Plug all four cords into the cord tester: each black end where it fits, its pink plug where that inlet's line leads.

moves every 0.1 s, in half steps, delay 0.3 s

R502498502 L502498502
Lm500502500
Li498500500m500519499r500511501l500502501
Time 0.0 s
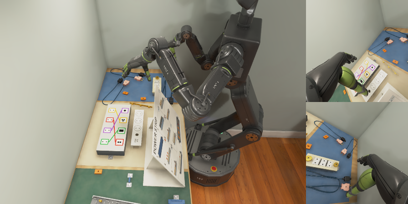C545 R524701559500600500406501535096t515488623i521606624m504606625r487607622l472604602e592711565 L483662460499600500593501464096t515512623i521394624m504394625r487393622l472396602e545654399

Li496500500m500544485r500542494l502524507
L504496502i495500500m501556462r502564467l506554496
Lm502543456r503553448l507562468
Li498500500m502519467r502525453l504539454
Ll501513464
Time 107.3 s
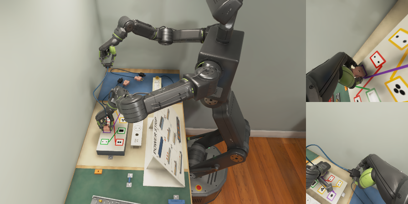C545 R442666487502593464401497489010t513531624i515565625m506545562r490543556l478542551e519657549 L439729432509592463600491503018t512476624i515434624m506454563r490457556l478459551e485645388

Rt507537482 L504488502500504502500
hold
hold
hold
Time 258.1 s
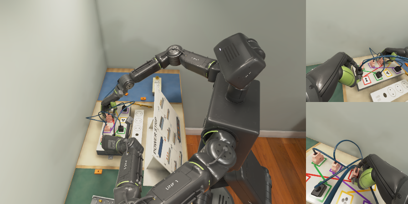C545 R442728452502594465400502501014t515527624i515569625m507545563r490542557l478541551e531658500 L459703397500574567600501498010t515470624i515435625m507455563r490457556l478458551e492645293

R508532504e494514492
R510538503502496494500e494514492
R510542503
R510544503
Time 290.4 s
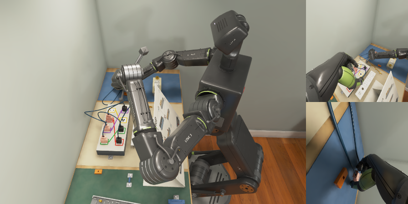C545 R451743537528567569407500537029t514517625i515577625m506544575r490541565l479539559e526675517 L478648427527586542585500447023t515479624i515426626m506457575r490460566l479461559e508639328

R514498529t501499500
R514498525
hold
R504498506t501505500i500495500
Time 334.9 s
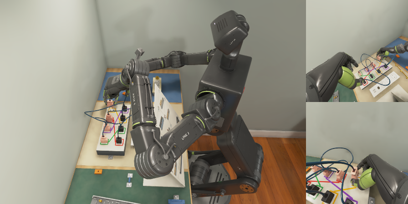C545 R441722470496572431400496501017t515524625i515567625m507545563r490543555l478542550e538686532 L468653418506596529598499481024t515480624i515426626m506457574r490460566l479461560e505638331

hold
hold
R502496502
hold
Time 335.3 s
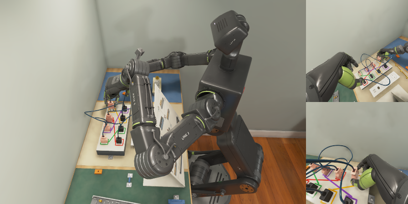C545 R441724470497572431400498502017t515524625i515567625m507545563r490543555l478542550e538687532 L468653418506596529598499481024t515480624i515426626m506457574r490460566l479461560e505638331

Rt501521494
R502498502500500498500
R502500502
R504504500
R504506500
R504506500
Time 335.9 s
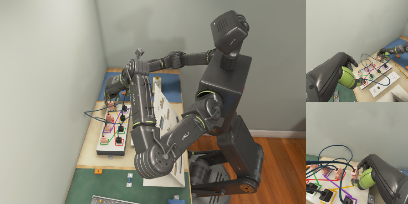C545 R441724470498572431400498502017t514524624i515567625m507545563r490543555l478542550e538686532 L468653418506596529598499481024t515480624i515426626m506457574r490460566l479461560e505638331

R502508502
R502508502
R502508502
R502510502t502525492i504477492l500500501
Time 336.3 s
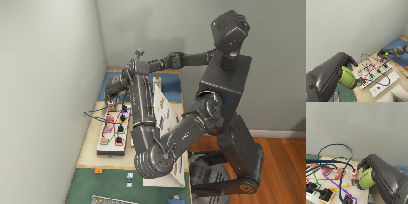C545 R441726470498572431400499502017t514524624i515566625m507545563r490543555l478542550e538687531 L468653418506596529598499481024t515480624i515426626m506457574r490460566l479461560e505638331

R502510502502500500500t502529491i505473490
R502498502500500500500t502534488i506469487
R502496502500500500500t502535487i505468486
hold
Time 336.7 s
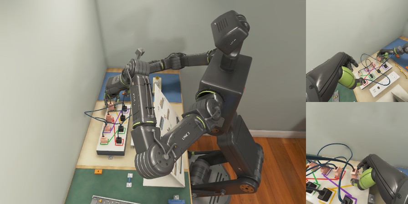C545 R441727470498572431400498501017t515524624i515566625m507545563r490543555l478542550e538688530 L468653418506596529598499481024t515480624i515426626m506457574r490460566l479461560e505638331

hold
hold
hold
R502498500506500502500
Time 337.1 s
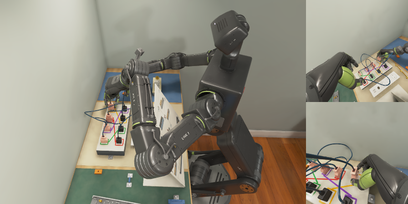C545 R441726470498572431400498501016t515524624i515566625m507545563r490543555l478542551e538688531 L468653418506596529598499481024t515480624i515426626m506457574r490460566l479461560e505638331

R502498500514500501500t502531489i505471488
R502496500520500499500t501526492i504475491
R502496498524500499500t500522494i503479493
R502496498528500500500t500520495i503481494
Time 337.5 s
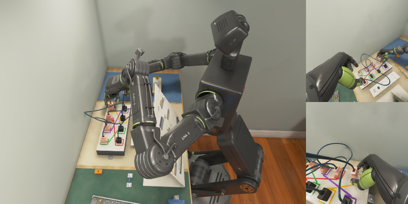C545 R441726470498574433400498501016t515524624i515566625m507545563r490543555l478542551e538687531 L468653418506596529598499481024t515480624i515426626m506457574r490460566l479461560e505638331

R504496498528502500500t499516496i502485496
R504498498528502500500
R502498498528500500500t499516496i502486496
R502498498524500501500t500515496
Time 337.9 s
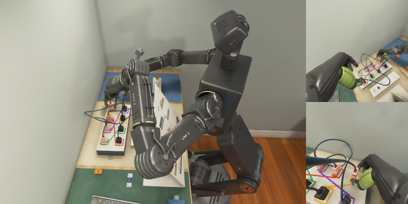C545 R441726470498585448400498501017t515523625i515566625m507545563r490543555l478542551e535682531 L468653418506596529598499481024t515480624i515426626m506457574r490460566l479461560e505638331

R502498500516500499500t499514497i502487497
R502498500508500500500
hold
Rt499514497i502488497
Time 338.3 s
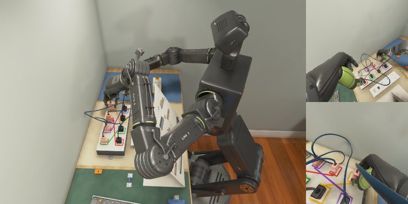C545 R441726470498593464400498501017t515523624i515567625m507545563r490543555l478542551e532677529 L468653418506596529598499481024t515480624i515426626m506457574r490460566l479461560e505638331

hold
R504500500502500500500t500517496i503484495r500500501
R504500496506500502500t501529491i504474490m500500501r500499502l501500501
R504502494512500503500t503538485i506465484
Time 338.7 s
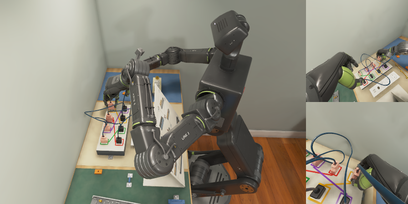C545 R441726470498594466400498501018t514523624i515567626m507545563r490543555l478542551e532676528 L468653418506596529598499481024t515480624i515426626m506457574r490460566l479461560e505638331

R504508498510498501500t503539485r499500500
R504516502l500500499
R504522506502498498500i506465484m500500499
R504528506r500500499
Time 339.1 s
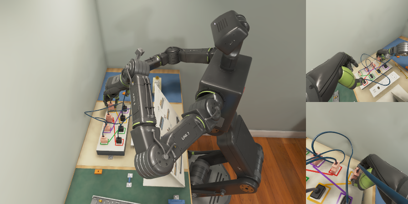C545 R441726469497596471400497501017t514524624i515566625m507545563r490543557l478542552e531675528 L468653418506596529598499481024t515480624i515426626m506457574r490460566l479461560e505638331

R504526504500496498500e500506496
R504532506
R504538508502498496500t503538485
R506544506504498496500
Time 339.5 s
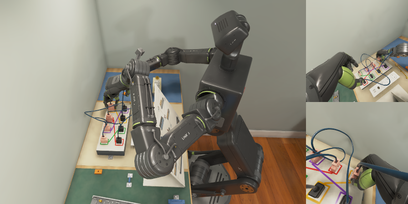C545 R441728470497596472400497500016t516524624i516566625m507545563r490543556l478542551e531676527 L468653418506596529598499481024t515480624i515426626m506457574r490460566l479461560e505638331

R506544506
hold
hold
hold
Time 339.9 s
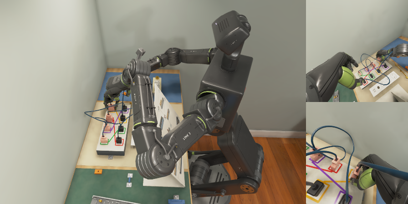C545 R441730470498596472400497498016t518524624i517566625m507545563r490543556l478542551e531676526 L469653418506596529598500481024t515480624i515426626m506457574r490460566l479461560e505638331

R504522502500500498500t501529490i503472489
R504510496500500500500t500510498i501490498
R504502496t500499500i500501500
R504498496t500497500i500503500
R504496498t500496500i500505500
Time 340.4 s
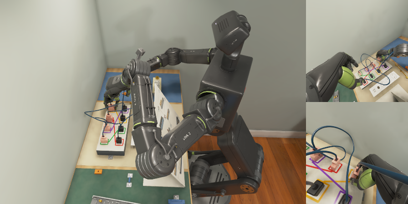C545 R441730470498596472400497497017t518524624i517566625m507545563r490543556l478542551e531676527 L468653418506596529598499481024t515480624i515426626m506457574r490460566l479461560e505638331

R504494500498498502500t499493500i500509500m500499505r500498504l501499504
R505492510498498506500t498494500i499508500m500499506r500499504l500499503
R507488524499498512500t498497500i499505500m500501507r500498507l501498506
R511480541499498518500t498500500m500500506l500499503
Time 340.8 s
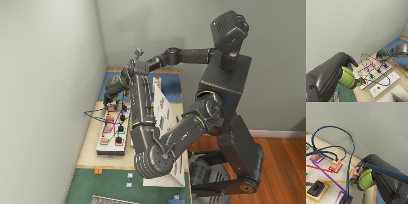C545 R441730470498596472400497497023t518520624i517571626m507545563r490543556l478542551e531676527 L468653418506596529598499481024t515480624i515426626m506457574r490460566l479461560e505638332

R513474555499498522500i499500500m500500505r500500504l500500503
R516462569497498522500m499499504r500500502l500500502e540492562
R517450575497498520500r500500502
R519430577497502512500
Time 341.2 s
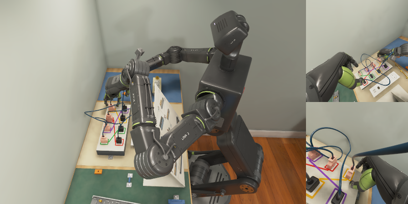C545 R442727476489595472401487496030t516516624i516577626m507544571r490540563l478540556e534677533 L468653418506596529598499481024t515480624i515426626m506457574r490460566l479461560e505638331

R520416571496504500500r500500502l501500501
R524404557497506490500l501500501
R529398544497506482500
R534394534497506480500e511428521
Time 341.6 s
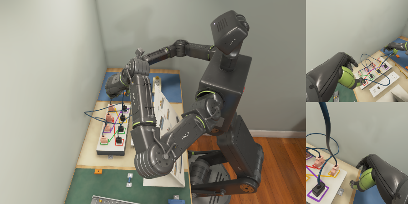C545 R445715491478593470403476497029t515516624i515577626m506543574r490541565l478540558e544674546 L468653419506596529598499481024t515480624i515426626m506457574r490460566l479461560e505638331

R538392526497504482500e509430515
R541396522497502486500e513442515
R543406517498500492500e519452515
R541420514
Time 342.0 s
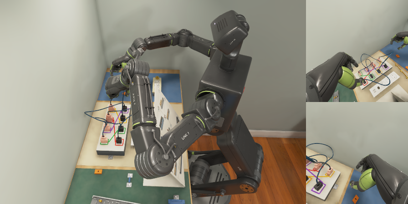C545 R451694501487594469401487502029t515516624i515577626m506543574r490541566l479539559e548661553 L468653418506596529598499481024t515480624i515426626m506457574r490460566l479461560e505638331

R535434512
R527452508
R518470505
R510486501
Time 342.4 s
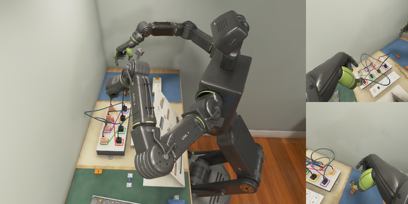C545 R459675504492594468400492503029t515516624i515577626m506543574r490541566l479539559e552650557 L468653418506596529598499481024t515480624i515426626m506457574r490460566l479461560e505638331

R504494502
hold
R502498502500500502500
hold
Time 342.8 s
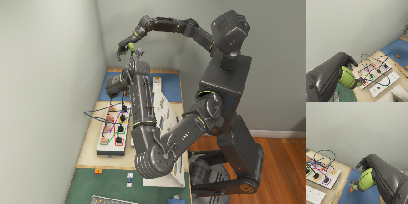C545 R462670505492594468400492502029t515516624i515577626m506543574r490541566l479539559e555647558 L468653418506596529598499481024t515480624i515426626m506457574r490460566l479461560e505638331

hold
hold
hold
hold
hold
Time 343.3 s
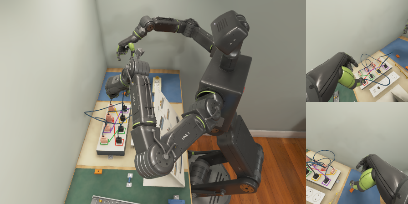C545 R462670505491594468400492502029t515516624i515577626m506543574r490541566l479539559e555647558 L468653418506596529598499481024t515480624i515426626m506457574r490460566l479461560e505638331

hold
hold
hold
hold
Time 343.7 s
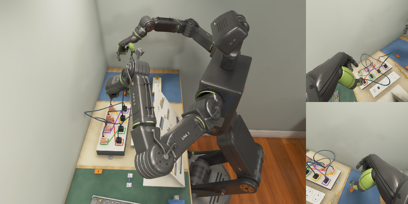C545 R462670505491594468400492502029t515516624i515577626m506543574r490541566l479539559e555647558 L468653418506596529598499481024t515480624i515426626m506457574r490460566l479461560e505638331

hold
hold
hold
hold
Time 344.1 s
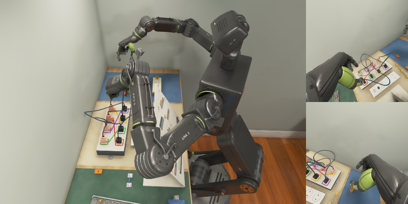C545 R462670505491594468400492502029t515516624i515577626m506543574r490541566l479539559e555647558 L468653418506596529598499481024t515480624i515426626m506457574r490460566l479461560e505638331

done
